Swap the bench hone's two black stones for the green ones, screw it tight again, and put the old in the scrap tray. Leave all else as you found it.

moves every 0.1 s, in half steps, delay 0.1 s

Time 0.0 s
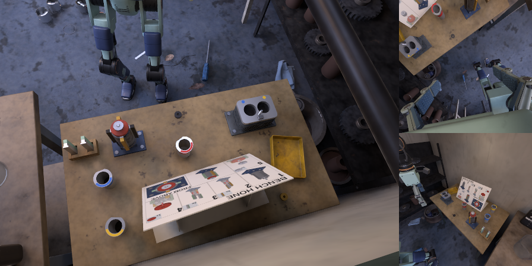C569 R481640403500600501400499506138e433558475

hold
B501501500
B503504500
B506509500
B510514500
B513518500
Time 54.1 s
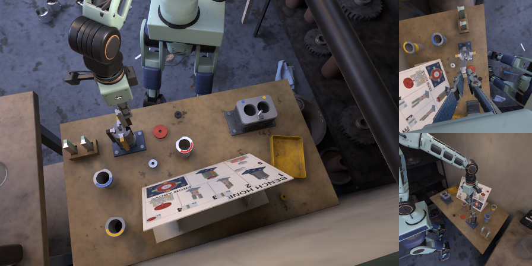C569 R458668329500600500461500592011e488562403

R491522427500464500500
R490548424499464502500
R490566428497466501500
R494582441497464501500
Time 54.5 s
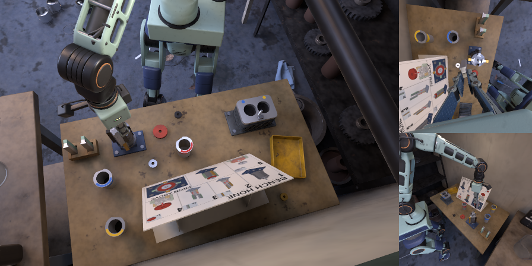C569 R456672314500600501438499578011e487568389

R494590455497464501500
R497598472497466501500
R497602483497466501500
R500598493499468502500
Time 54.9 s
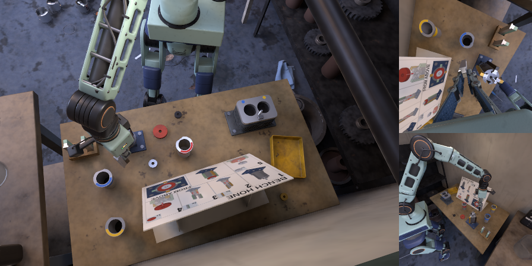C569 R454691304500600501420500560011e483578375

R498586499499474502500
R500568500498480499500
R500550500498486499500
R500538500499492502500e501518484
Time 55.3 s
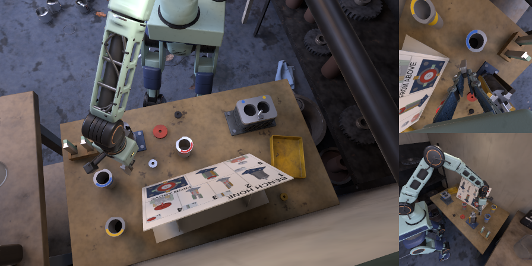C569 R454710303500600500409500542011e479586368

R502532501e505516484
R502524501500500500500e502512489
R499518502
hold
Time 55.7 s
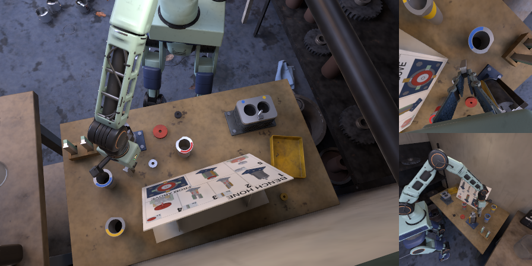C569 R454717303500600500408500539011e479589364

hold
R500502500500500500518
R500500500
hold
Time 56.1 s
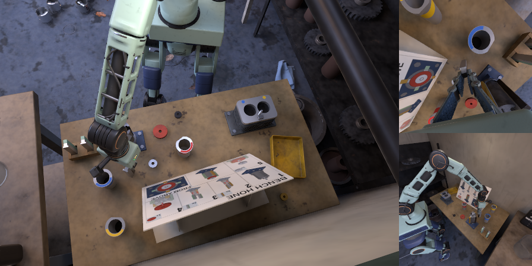C569 R454718303500600500408500539011e479590364

R500496500
R500484500
R500470500500500500503
R500458500
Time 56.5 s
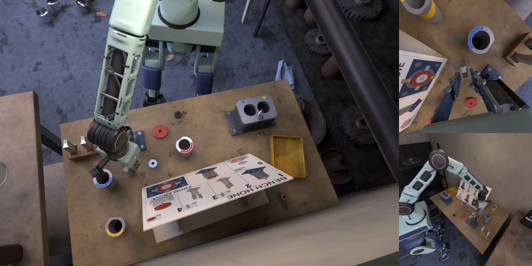C569 R454717303500600500408500539029e479589365

R499454502500496500500
R495446504500490500500
R486442510500482500500
R465440517500472500500
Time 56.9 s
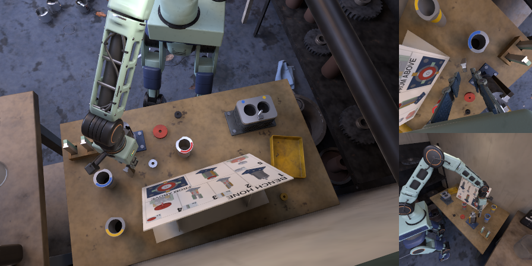C569 R454707304500600500407500536032e480584369

R441446531502466501500
R422462542502466501500
R411480547500466500500
R405498550500468500500
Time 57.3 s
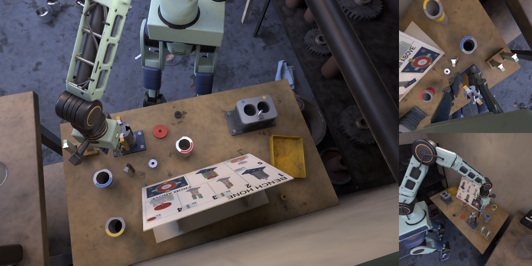C569 R443696310500600500401500513032e474578377

R405508550500470500500
R410520549502470501500
R421530544502470501500
R444538530500474500500
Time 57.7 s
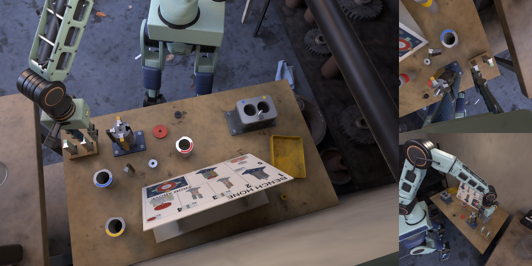C569 R423697321500600500401500489032e463578381

R466542518499480502500
R484536509501488503500
R497528501
R499516497
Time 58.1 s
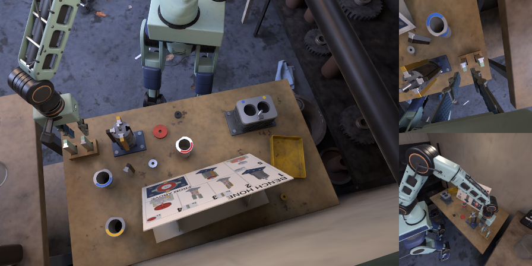C569 R414705325500600500403500474032e456582381

R500508500500500500500
R500504500
hold
R500500500
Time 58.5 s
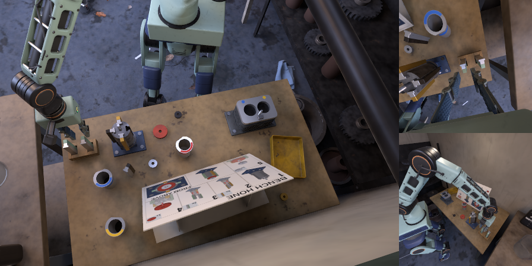C569 R414708325500600500404500474032e456583380

hold
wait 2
R500508500
R502518501
R503530499
